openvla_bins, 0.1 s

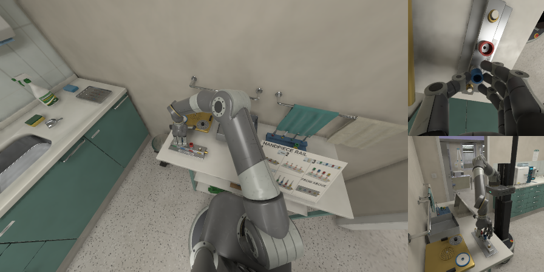R -151 34 965, 0 64 77, -6 77 -64, 23, tips 0 -22 176, 30 18 177, 0 24 179, -30 16 177. Base. Camera 903, 0 -57 -82

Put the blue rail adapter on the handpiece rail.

128 128 128 128 152 162 13 128 128 128 128 127 128 128 128 128 128 128 128 128 128 128
